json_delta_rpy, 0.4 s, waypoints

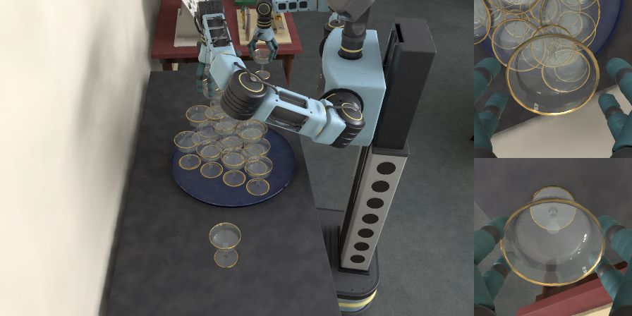R 350 -531 120, 0 1 -100, 95 -32 0, 70, tips 19 -43 131, 19 44 131, -19 43 132, -19 -44 132. L 446 28 339, 1 1 -100, 30 95 1, 91, tips 19 54 131, 19 -53 131, -19 -54 132, -19 54 131. Base. Camera 197 1126 1080, 12 -72 -69, -99 -15 -1

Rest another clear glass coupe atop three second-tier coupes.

{"right": {"position": {"x": 0.2, "y": 59.9, "z": 74.0}, "rotation": {"roll": 0.1, "pitch": 0.0, "yaw": -0.5}, "grip": 0.50, "thumb": {"thumb_x": -0.1, "thumb_y": 7.9, "thumb_z": 0.0}, "index": {"index_x": 0.0, "index_y": -14.3, "index_z": -0.1}, "middle": {"middle_x": 0.0, "middle_y": -13.2, "middle_z": -0.3}, "ring": {"ring_x": 0.0, "ring_y": 15.2, "ring_z": -0.2}}, "left": {"position": {"x": -14.5, "y": 61.4, "z": 40.2}, "rotation": {"roll": -0.1, "pitch": 0.5, "yaw": -1.5}, "grip": 0.82, "thumb": {"thumb_x": -0.1, "thumb_y": 0.6, "thumb_z": -0.1}, "index": {"index_x": 0.0, "index_y": -0.2, "index_z": 0.0}, "middle": {"middle_x": 0.0, "middle_y": -1.0, "middle_z": -0.2}, "ring": {"ring_x": 0.0, "ring_y": 0.7, "ring_z": -0.2}}, "base": {"forward": 0.0, "left": -0.1, "turn_left": 0.0}}
